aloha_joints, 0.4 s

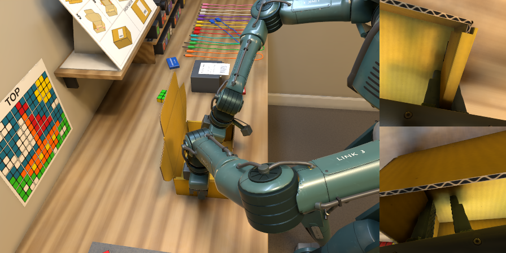R joints 77 18 -111 89 56 -69 82, 493 -75 799, 32 -12 -94, -1 99 -13, 25. L joints 80 24 -112 81 84 -63 62, 484 116 795, 1 -1 -100, -3 100 -1, 9. Torso joints 421. Base. Camera 379 624 1553, 17 -70 -69, -98 -18 -6
[1.397, 0.424, -1.950, 1.422, 1.464, -1.094, 1.085, 0.08, 1.343, 0.317, -1.929, 1.547, 0.974, -1.210, 1.425, 0.23, 0.421, 0.000, 0.000, 0.000]

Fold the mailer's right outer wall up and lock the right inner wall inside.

[1.392, 0.434, -1.946, 1.423, 1.467, -1.081, 1.072, 0.06, 1.313, 0.379, -2.002, 1.659, 0.651, -1.148, 1.653, 0.24, 0.421, 0.000, 0.000, 0.000]
